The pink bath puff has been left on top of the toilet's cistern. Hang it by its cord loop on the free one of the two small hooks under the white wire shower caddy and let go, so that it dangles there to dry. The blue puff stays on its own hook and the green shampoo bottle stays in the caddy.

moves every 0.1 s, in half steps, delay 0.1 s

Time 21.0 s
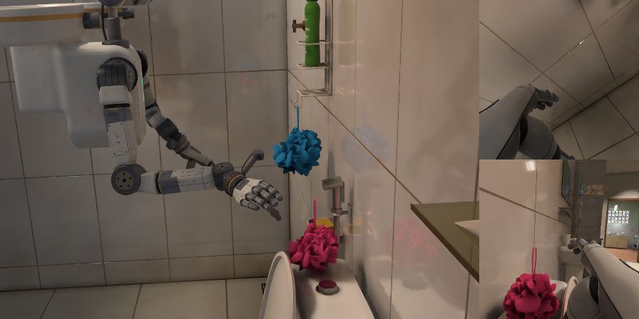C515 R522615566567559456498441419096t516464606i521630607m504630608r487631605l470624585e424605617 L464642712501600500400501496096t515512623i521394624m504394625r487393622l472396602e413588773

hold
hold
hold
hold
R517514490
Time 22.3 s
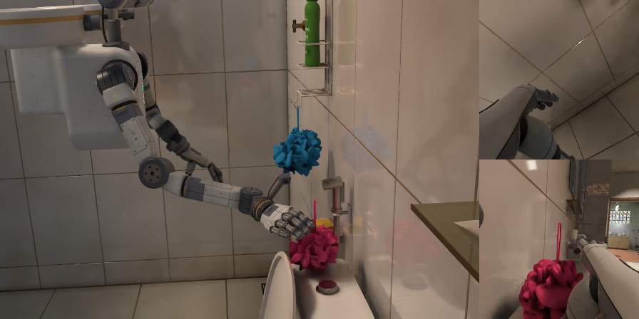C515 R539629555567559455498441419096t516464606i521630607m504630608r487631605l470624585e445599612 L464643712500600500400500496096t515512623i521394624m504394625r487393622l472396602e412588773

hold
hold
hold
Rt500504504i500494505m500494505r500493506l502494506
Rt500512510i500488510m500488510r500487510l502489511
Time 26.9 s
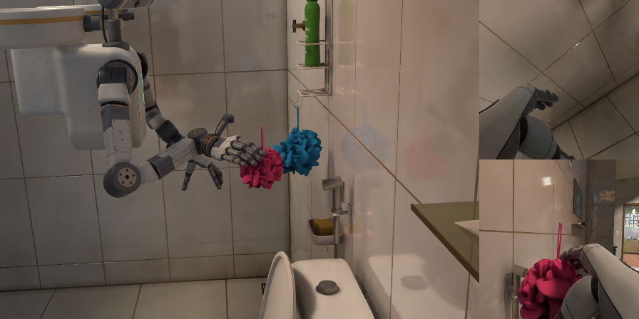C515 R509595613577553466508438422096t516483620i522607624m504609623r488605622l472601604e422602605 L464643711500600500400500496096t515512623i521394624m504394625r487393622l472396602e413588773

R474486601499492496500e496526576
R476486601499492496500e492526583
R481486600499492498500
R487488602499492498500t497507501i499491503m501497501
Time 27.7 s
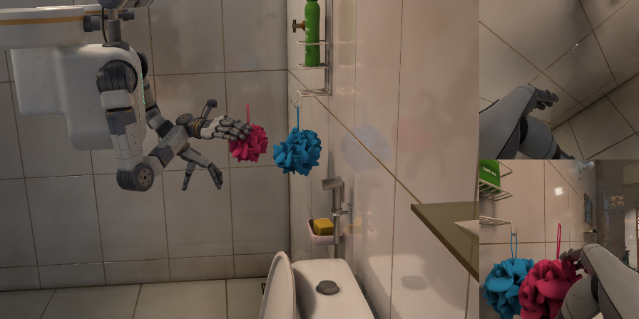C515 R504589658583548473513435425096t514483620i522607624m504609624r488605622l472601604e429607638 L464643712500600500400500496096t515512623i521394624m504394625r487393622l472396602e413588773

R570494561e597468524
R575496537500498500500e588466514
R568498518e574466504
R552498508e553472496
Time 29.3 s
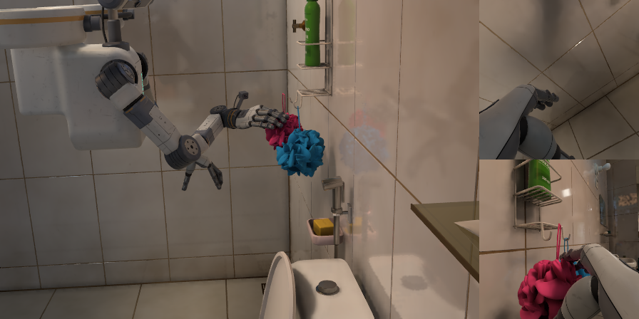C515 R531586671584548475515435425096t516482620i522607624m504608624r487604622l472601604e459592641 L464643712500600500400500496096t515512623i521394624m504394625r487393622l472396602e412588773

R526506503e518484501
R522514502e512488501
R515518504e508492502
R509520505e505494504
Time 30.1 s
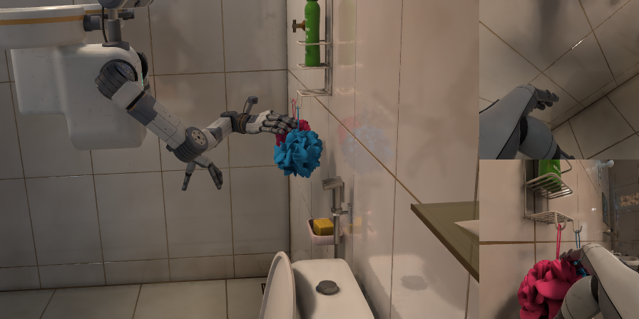C515 R537592672584548475515435425096t516482620i522607624m504608624r487604622l472601604e463589642 L464643712500600500400500496096t515512623i521394624m504394625r487393622l472396602e412588773

hold
R500500500t500504501i499497501m500499500
Rt500499500i500501500m500500501r500499500
Rt500498499i500503499m500502499r500502500l500502499
Rt500496497i500505497m500505497r500505499l500505497
Rt501493495i500515490m500510493r500517491l500512492
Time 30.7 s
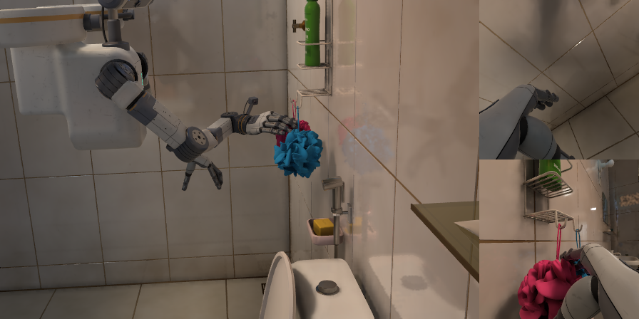C515 R537592672584548475515435425096t516480619i522609623m504609623r487605622l472602603e463589642 L464643712500600500400500496096t515512623i521394624m504394625r487393622l472396602e412588773

Rt500492494i500511492m500510493r500515491l500513491
Rt498495497i500508494m500508495l500510492
Rt499498499l500506495
hold
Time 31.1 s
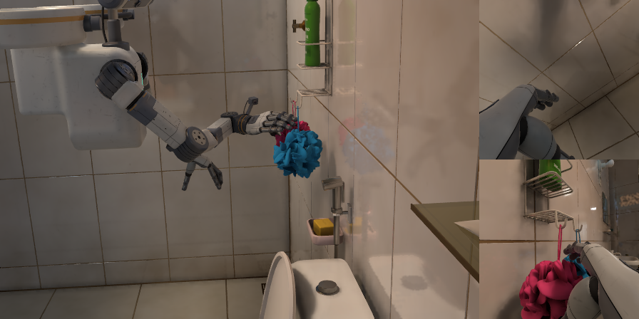C515 R537592672584548475515435425096t515473615i522621615m504620616r487621613l472615594e463589642 L464643712500600500400500496096t515512623i521394624m504394625r487393622l472396602e412588773

hold
hold
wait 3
R493498502
R484492504e504496495
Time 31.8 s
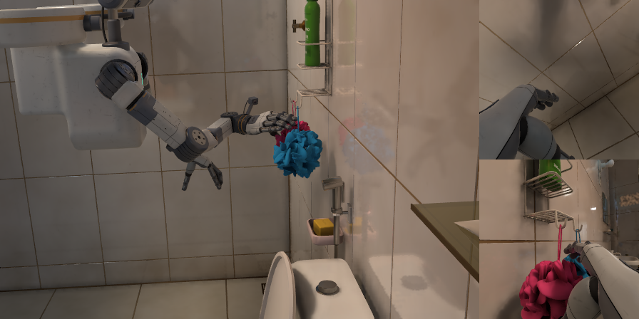C515 R537592672584548475515435425096t515473614i522621615m504621616r487621613l472617592e463589642 L464643712500600500400500496096t515512623i521394624m504394625r487393622l472396602e412588773

R464484509e497504495
R442476513e485516500
R431474516e471526509
R434476515e458530516
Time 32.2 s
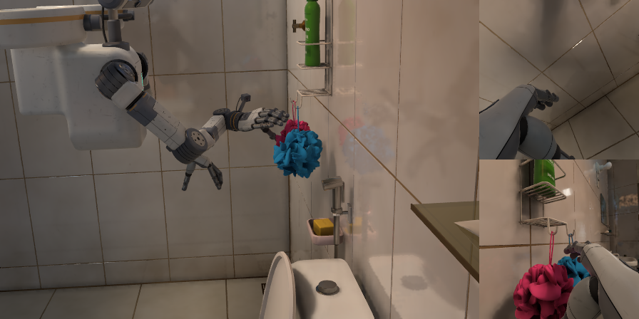C515 R529588674584548476515435425096t515473614i522621615m504621616r487621613l472618592e462590642 L464643711500600500400500496096t515512623i521394624m504394625r487393622l472396602e412588773

R443480511e455530519
R452484508e462524517
R467488506e474514512
R485494502
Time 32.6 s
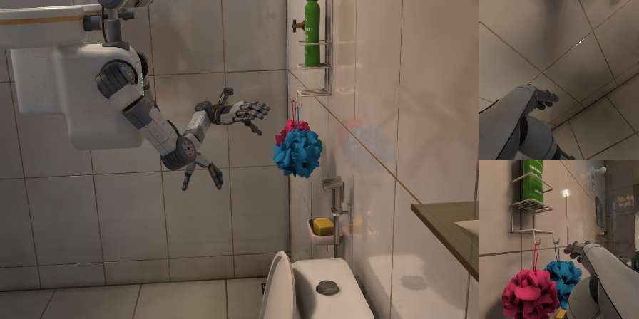C515 R515583677584548475515435425096t515473614i522621615m504621616r487621613l472618592e452597646 L464643712500600500400500496096t515512623i521394624m504394625r487393622l472396602e413588773

hold
hold
hold
hold
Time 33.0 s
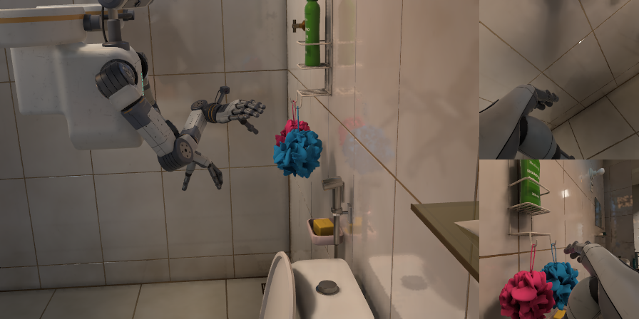C515 R514582677584548475515435425096t515473614i522621615m504621616r487621613l472618592e452597646 L464643712500600500400500496096t515512623i521394624m504394625r487393622l472396602e412588773

hold
hold
hold
hold
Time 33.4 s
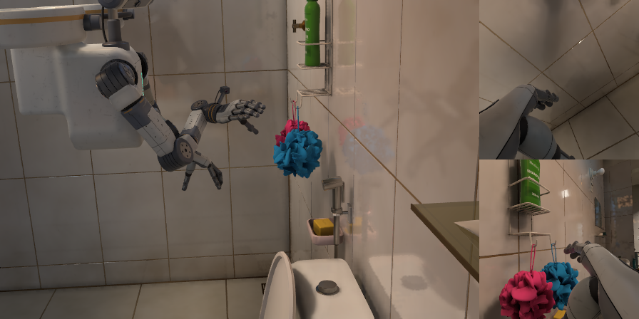C515 R514582677584548475515435425096t515473614i522621615m504621616r487621613l472618592e452597646 L464643712500600500400500496096t515512623i521394624m504394625r487393622l472396602e412588773

hold
hold
hold
hold
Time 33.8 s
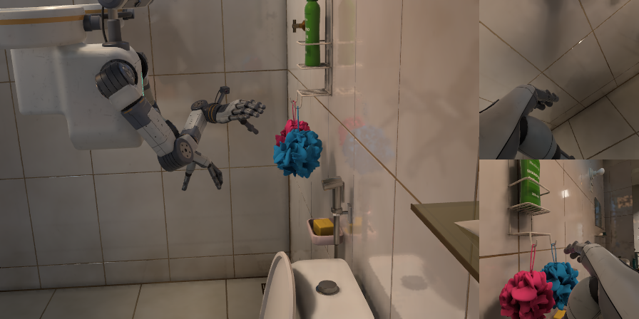C515 R514582677584548475515435425096t515473614i522621615m504621616r487621613l472618592e452597646 L464643712500600500400500496096t515512623i521394624m504394625r487393622l472396602e412588773

done
